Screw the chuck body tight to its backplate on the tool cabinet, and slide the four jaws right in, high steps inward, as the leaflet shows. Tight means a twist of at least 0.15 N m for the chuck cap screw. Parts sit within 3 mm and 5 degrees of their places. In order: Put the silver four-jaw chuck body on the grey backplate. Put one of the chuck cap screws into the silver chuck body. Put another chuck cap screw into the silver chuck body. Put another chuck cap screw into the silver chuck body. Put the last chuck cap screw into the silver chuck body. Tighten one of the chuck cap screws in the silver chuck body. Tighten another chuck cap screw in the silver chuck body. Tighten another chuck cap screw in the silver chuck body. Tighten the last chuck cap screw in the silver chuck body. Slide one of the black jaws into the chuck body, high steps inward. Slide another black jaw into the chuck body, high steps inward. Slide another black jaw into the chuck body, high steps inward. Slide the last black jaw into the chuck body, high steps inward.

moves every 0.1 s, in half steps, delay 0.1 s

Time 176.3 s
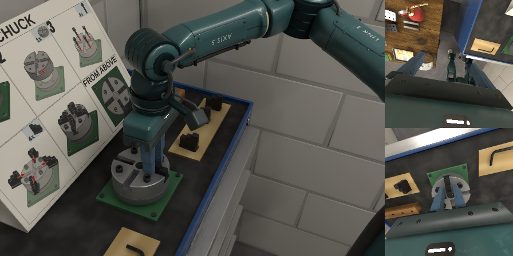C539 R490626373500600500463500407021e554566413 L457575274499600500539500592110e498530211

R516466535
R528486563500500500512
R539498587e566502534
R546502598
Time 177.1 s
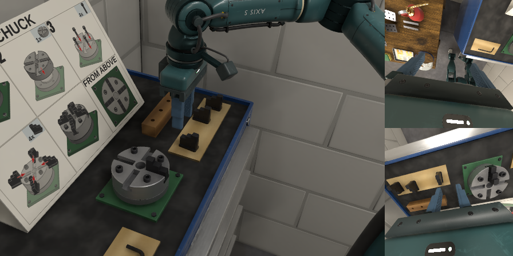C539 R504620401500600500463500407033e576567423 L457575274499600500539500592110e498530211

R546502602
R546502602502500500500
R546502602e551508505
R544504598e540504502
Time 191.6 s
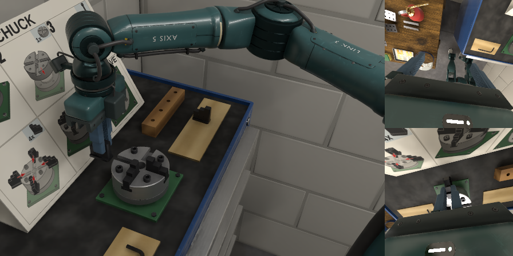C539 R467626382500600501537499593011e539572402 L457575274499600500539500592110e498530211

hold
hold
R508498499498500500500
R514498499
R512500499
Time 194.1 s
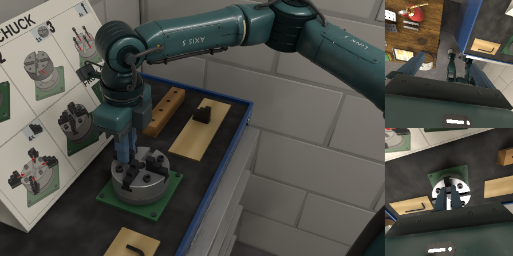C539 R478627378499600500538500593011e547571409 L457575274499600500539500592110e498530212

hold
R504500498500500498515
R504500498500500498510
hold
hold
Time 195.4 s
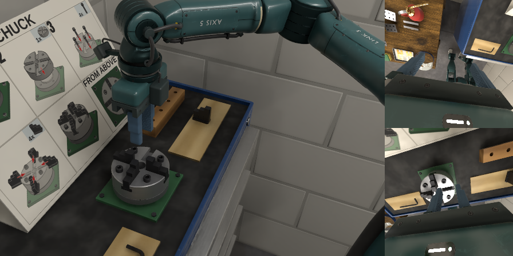C539 R486620388500600500538500593033e556569415 L457575274499600500539500592110e498530211

R565504590e582500534
R563504588
R563502588
R563504588
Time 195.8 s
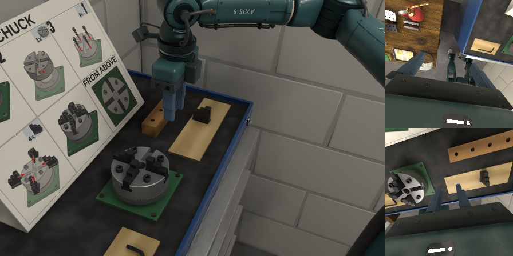C539 R500621407500600500538500593033e574570423 L457575274499600500539500592110e498529211

R561506588
R552520573
R540532556
R521540532
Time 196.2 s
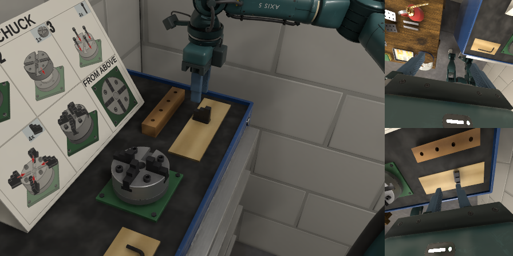C539 R513623425500600500538500593033e588573425 L457575274499600500539500592110e498530211

R507538511
R500524500
hold
R500500500
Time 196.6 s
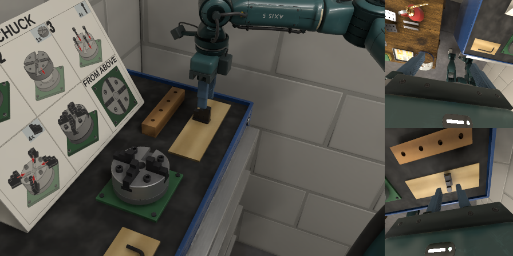C539 R516630429500600500538500593033e591576426 L457575274499600500539500592110e498530211

hold
R500502500
R500514500500504500500
R500528500500506500500
R500534500
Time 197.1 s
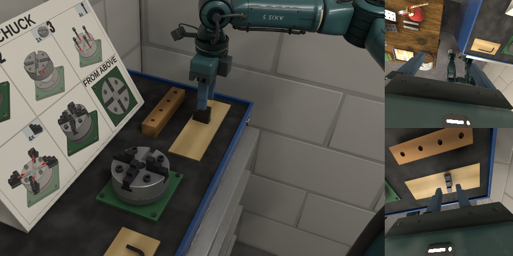C539 R516631429500600500539500592033e591576426 L457575274499600500539500592110e498530211

R500530500500502500500
R500516500
hold
R500500500
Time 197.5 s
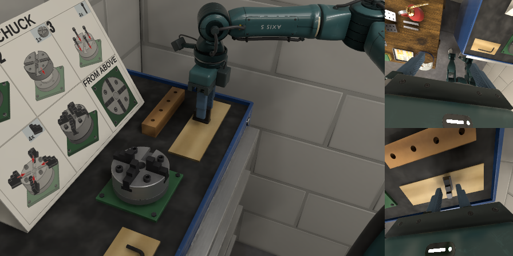C539 R516637429500600500541500591033e591578426 L457575274499600500539500592110e498530211

R500500500500500500466
hold
hold
hold
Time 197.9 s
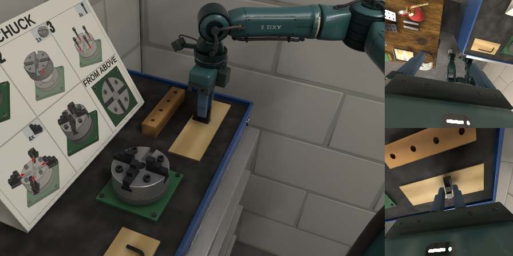C539 R516637429500600500541500591016e591578426 L457575274499600500539500592110e498530211

hold
hold
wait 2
R500474500
R500446498
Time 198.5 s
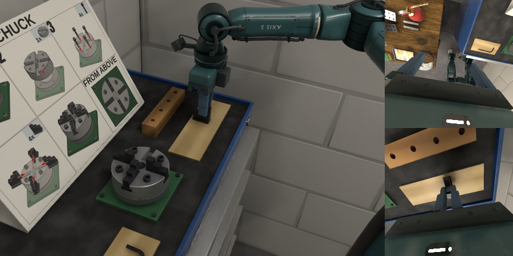C539 R516637429501600500541500591011e591578426 L457575274499600500539500592110e498530211

R495434492500508500500
R488440483500520500500e486474497
R474462462500548500500e472482497
R460484442500576500500e457488494
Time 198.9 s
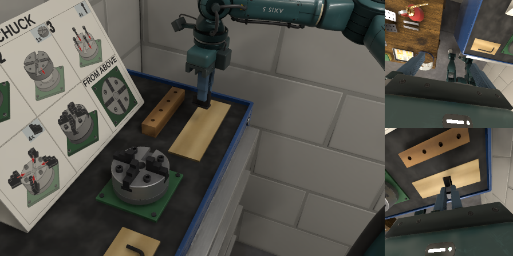C539 R514624427500600500551500586011e590574425 L457575274499600500539500592110e498530211

R452498426500592500500
R448498421500598500500
R446498419498600500500
R448500421498600500500
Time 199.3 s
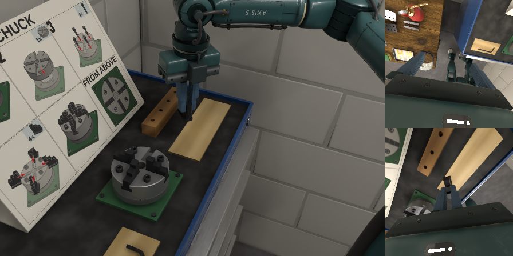C539 R504623411500600501594499535011e579572424 L457575274499600500539500592110e498530212

R450502427498594500500
R455502434500582500500e446490479
R467508449500558502500e460494484
R481514468500532502500e477500490
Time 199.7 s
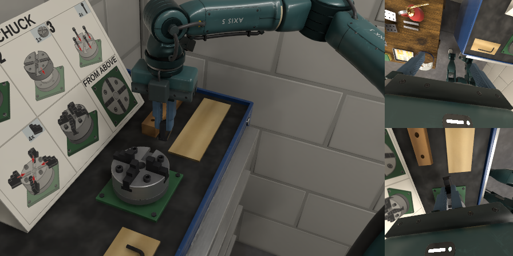C539 R493624396500600500596500472011e566570420 L457575274499600500539500592110e498530212

R492512485e489500495
Re496502498
R500498500500500500500
hold
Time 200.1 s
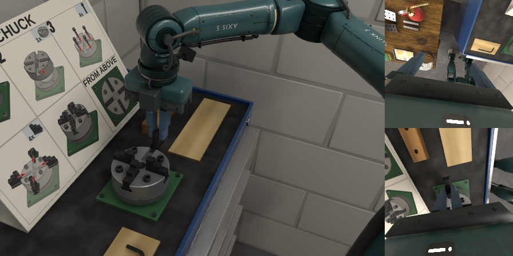C539 R491626393500600500593500463011e562570418 L457575274499600500539500592110e498530211

R500500500
R499500494500502500500
R499500488
R497500488
R497502492
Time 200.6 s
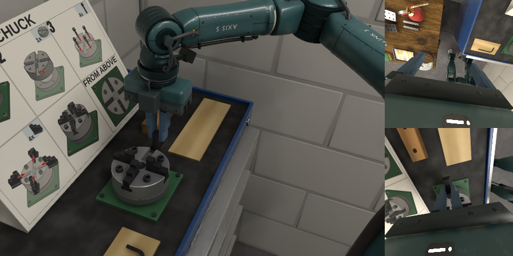C539 R491626392500600500593500462011e562571418 L457575274499600500539500592110e498529211

R500502496
R500504496
R500504496
R500506496
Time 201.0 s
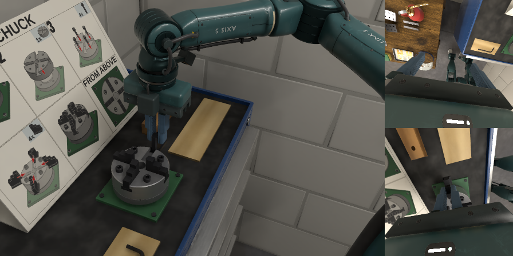C539 R491626391500600501593500462011e561571418 L457575274499600500539500592110e498529211

R498504496
R497504492
hold
hold
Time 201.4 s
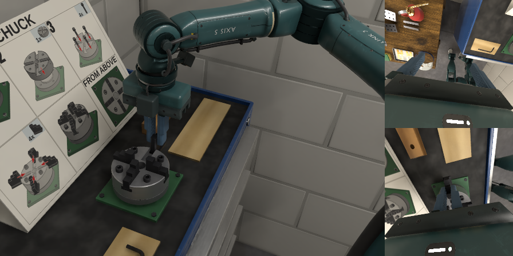C539 R491627390500600500593500462011e560571418 L457575274499600500539500592110e498529211

R500504498
hold
hold
R497502492
R494500484
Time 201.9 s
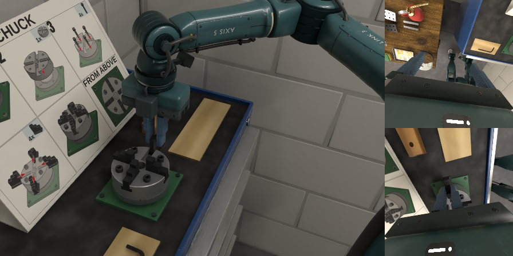C539 R490627389500600500593500462011e560571417 L457575274499600500539500592110e498529211

R492498479
R492498477
R492500477
R492500479
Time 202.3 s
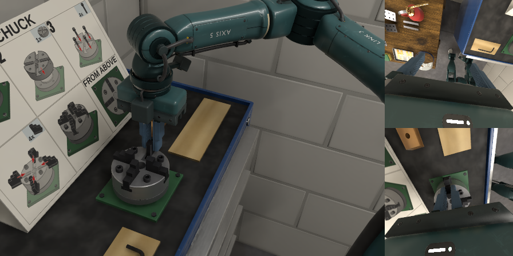C539 R489626385500600500593500462011e557571416 L457575274499600500539500592110e498529211

R494500482
R495500488
R497500492
hold
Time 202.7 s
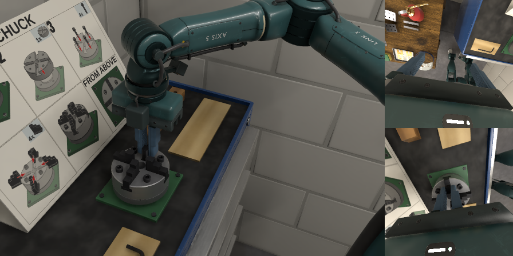C539 R487627382500600501593500462011e555571415 L457575274499600500539500592110e498529211

hold
hold
R500500496500500500515
R500500496500500500510
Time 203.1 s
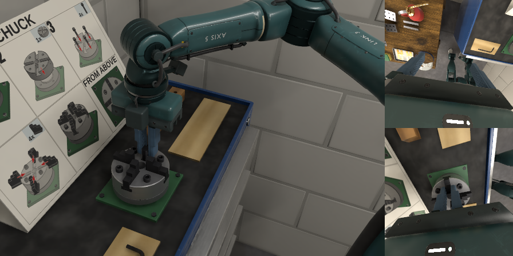C539 R487627382500600501593500462012e555571414 L457575274499600500539500592110e498529211

hold
hold
R500484502
R500458500
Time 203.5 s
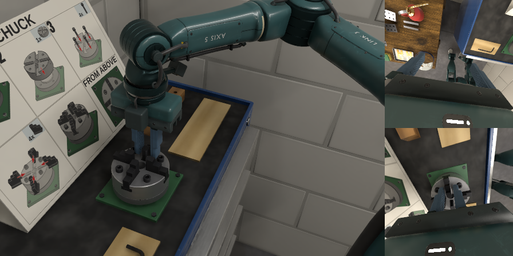C539 R487626381500600501593500462021e554571414 L457575274499600500539500592110e498529211

R501432488e501462494
R505418467
R505414453500500500540
R505420449500500500540
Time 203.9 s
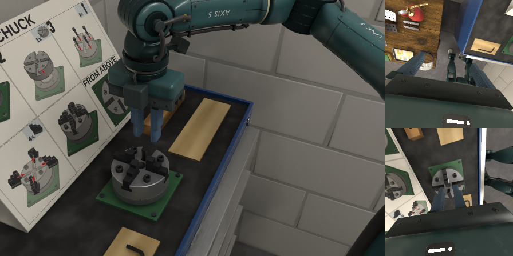C539 R488611377500600501593500462021e554564413 L457575274499600500539500592110e498530211

R506434455500500498540
R505454465500500498540
R502474480498500500540
R501488492498500500540
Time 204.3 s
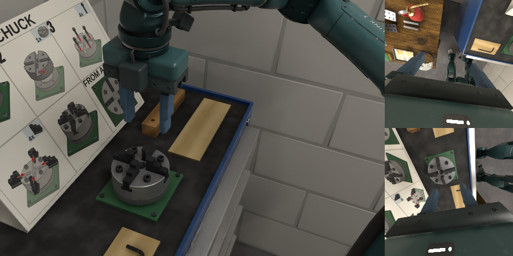C539 R488599368500600501593500462055e551557409 L457575274499600500539500592110e498530211

R500498500500500500540
R500500500500500500540
R500500500500500500533
hold
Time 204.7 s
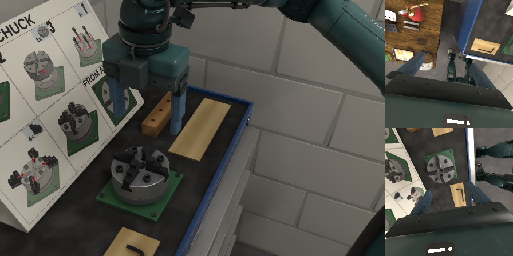C539 R488598368500600500593500462090e550557408 L457575274499600500539500592110e498530211

hold
hold
hold
hold
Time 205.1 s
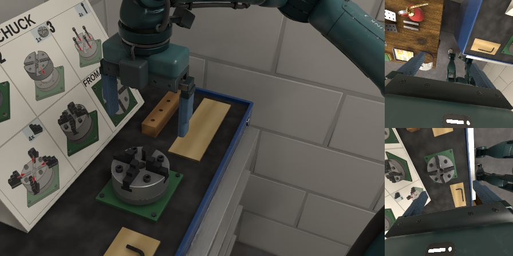C539 R488598368500600500593500462110e550557408 L457575274499600500539500592110e498530211

hold
hold
hold
hold
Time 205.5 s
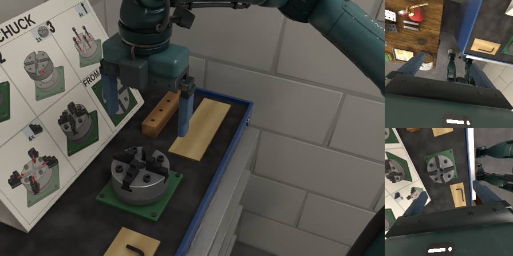C539 R488598368500600500593500462110e550557408 L457575274499600500539500592110e498530211

hold
hold
hold
hold
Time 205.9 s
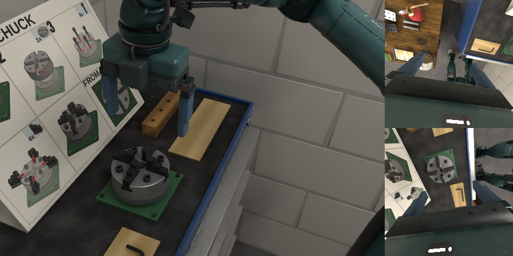C539 R488598368500600500593500462110e550557408 L457575274499600500539500592110e498530211

done
